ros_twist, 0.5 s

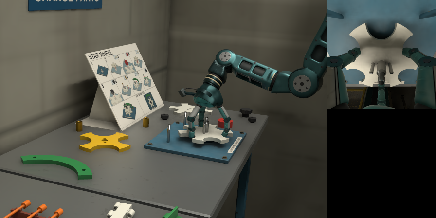R 463 112 43, 0 0 -100, -24 -97 0, 108, tips 0 -63 153, 54 31 153, -54 31 153. Base. Camera -240 1306 485, 57 -78 -26, -79 -61 5

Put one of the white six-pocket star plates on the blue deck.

twist: {linear: {x: 0.001, y: 0.000, z: -0.003}, angular: {x: 0.00, y: 0.00, z: 0.00}}
gripper: {position: 0.112}
thumb: {thumb_x: 0.000, thumb_y: -0.078, thumb_z: 0.011}
index: {index_x: 0.104, index_y: 0.053, index_z: 0.028}
middle: {middle_x: -0.104, middle_y: 0.049, middle_z: 0.026}
cmd_vel: {linear: {x: 0.000, y: 0.000}, angular: {z: 0.000}}
